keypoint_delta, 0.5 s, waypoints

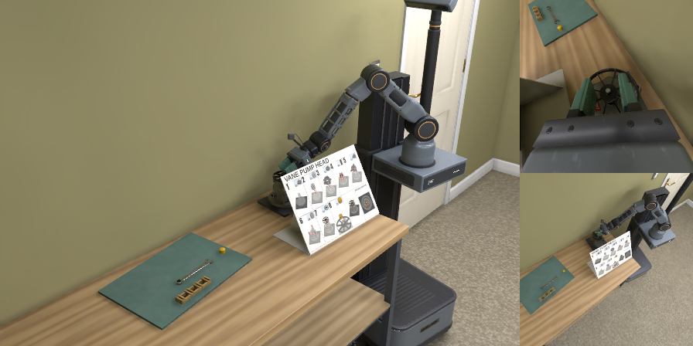R 88 935 1969, -78 47 -41, -46 1 89, 38. Base. Camera 1097, -1 43 90, 100 2 0

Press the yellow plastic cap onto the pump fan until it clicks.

R540401500500498500500498500 B500500500
